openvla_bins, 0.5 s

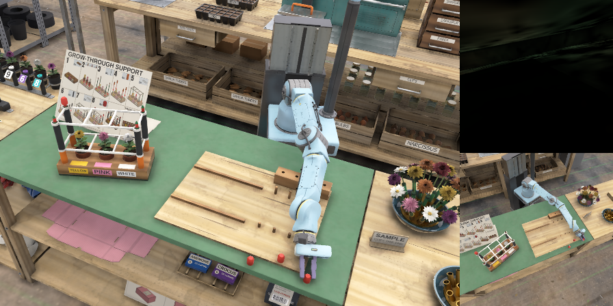R 221 360 1237, -9 91 -40, 100 9 -2, 21. Base. Camera 1064, 5 -78 -63

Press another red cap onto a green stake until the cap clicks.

128 126 127 128 128 128 0 128 128 128
